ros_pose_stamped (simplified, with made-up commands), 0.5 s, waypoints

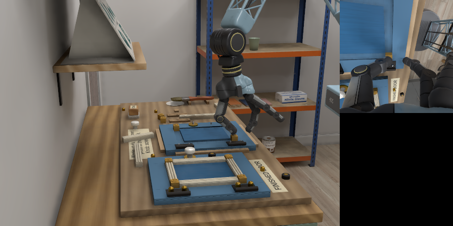R 516 78 77, -17 -2 -99, -98 -11 17, 27, tips 0 -23 172, 30 125 157, 0 28 178, -30 125 157. Base. Camera 742 1293 507, 0 -95 -30, -100 1 -1
pose: {position: {x: 0.5156, y: 0.0776, z: 0.0769}, orientation: {x: 0.742, y: -0.664, z: -0.059, w: 0.063}}
gripper: {position: 0.0270}
thumb: {thumb_x: 0.0000, thumb_y: -0.0227, thumb_z: 0.1721}
index: {index_x: 0.0303, index_y: 0.1247, index_z: 0.1568}
middle: {middle_x: 0.0000, middle_y: 0.0276, middle_z: 0.1784}
ring: {ring_x: -0.0303, ring_y: 0.1248, ring_z: 0.1567}
base: {forward: 0.0000, left: 0.0000, turn_left: 0.000}

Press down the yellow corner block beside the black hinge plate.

pose: {position: {x: 0.5116, y: 0.0773, z: 0.0615}, orientation: {x: 0.742, y: -0.663, z: -0.067, w: 0.073}}
gripper: {position: 0.0431}
thumb: {thumb_x: 0.0000, thumb_y: -0.0394, thumb_z: 0.1796}
index: {index_x: 0.0303, index_y: 0.1255, index_z: 0.1564}
middle: {middle_x: 0.0000, middle_y: 0.0278, middle_z: 0.1781}
ring: {ring_x: -0.0303, ring_y: 0.1249, ring_z: 0.1566}
base: {forward: -0.0001, left: 0.0000, turn_left: 0.000}
